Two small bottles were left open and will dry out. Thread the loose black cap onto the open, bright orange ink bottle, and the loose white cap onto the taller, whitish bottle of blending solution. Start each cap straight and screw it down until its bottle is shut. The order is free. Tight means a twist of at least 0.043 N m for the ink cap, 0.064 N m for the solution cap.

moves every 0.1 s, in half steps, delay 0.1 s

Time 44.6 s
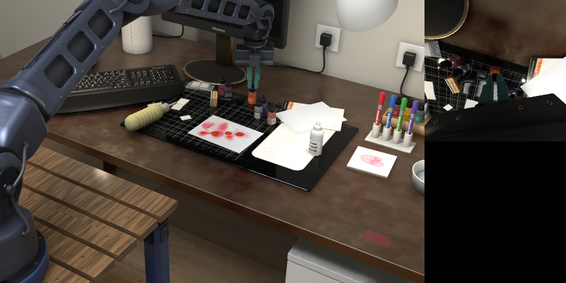C532 R537708663500600500600500497009e452610580

hold
R500502500500500500537
hold
hold
hold
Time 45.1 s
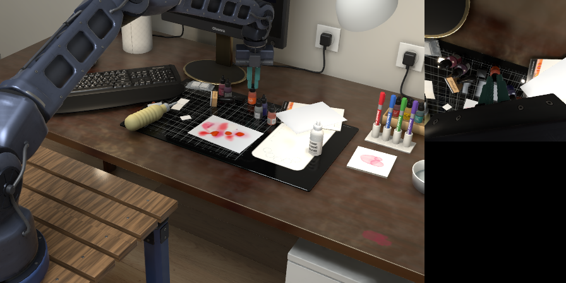C532 R537708663500600500600500498017e452610580

hold
hold
R502492500
R500478500
R499460496505502493500
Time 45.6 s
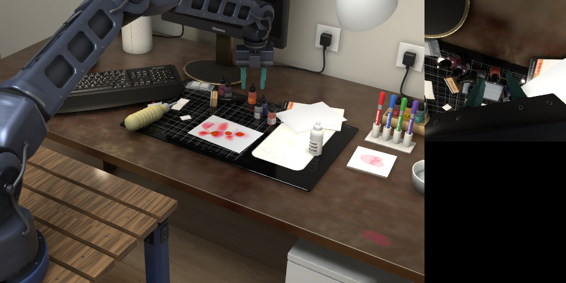C532 R537708663500600500600500498046e452610580

R492438485515510480500
R486430472525518463500
R478432456537524451500
R471442445545528442500
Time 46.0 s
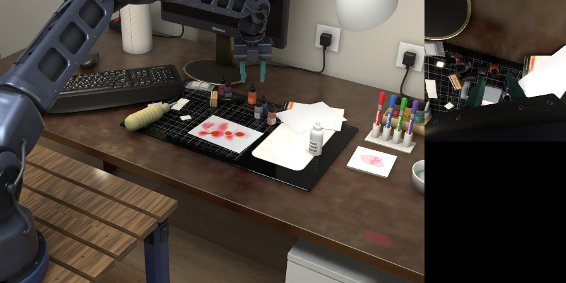C532 R536701661508599506599492494046e444599578

R469446437553528439500
R467448435555528439500
R469450433552526447500
R469456437543522456500
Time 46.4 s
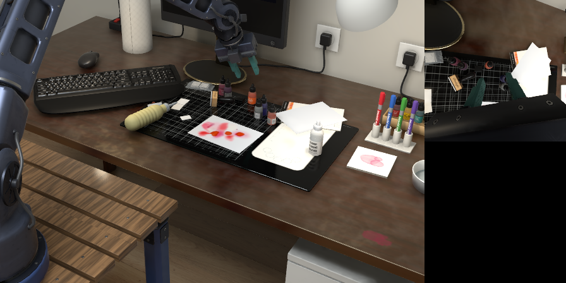C532 R532692653541587528590466473046e421576572

R475464448531516468500
R479474463521508479500
R487486480512504488500
hold
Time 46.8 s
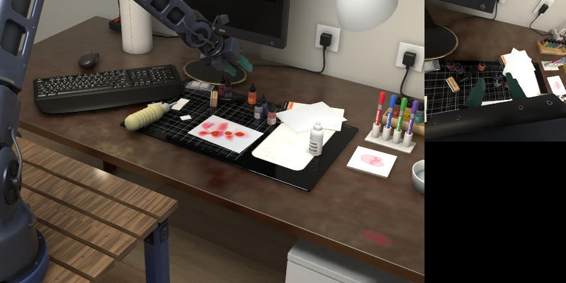C532 R527685644560569539579456457046e416563563

hold
hold
hold
hold
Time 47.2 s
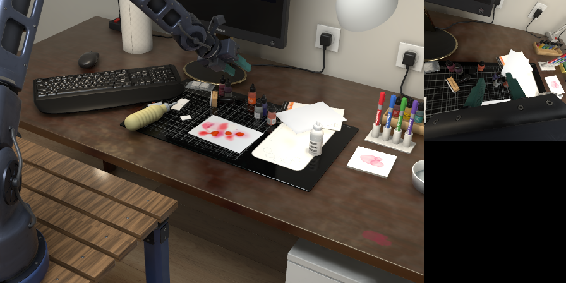C532 R526685643563567540577455455046e417561562

hold
hold
hold
hold
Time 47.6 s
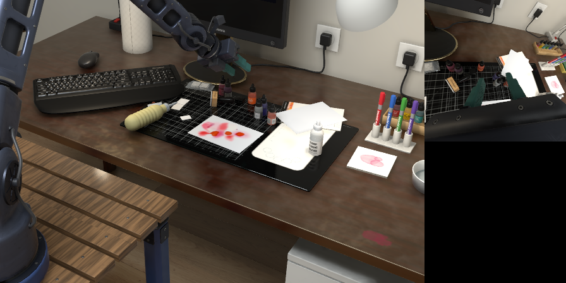C532 R526685643563567540577455455046e417561562

hold
hold
hold
hold
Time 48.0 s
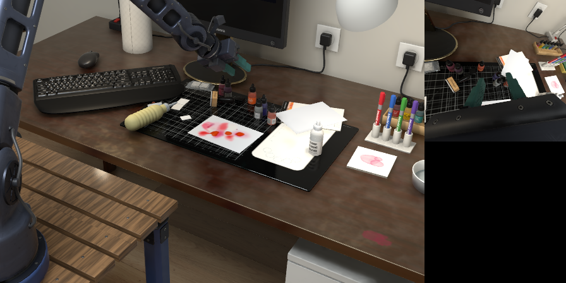C532 R526685643562567540577455455046e417561562

done
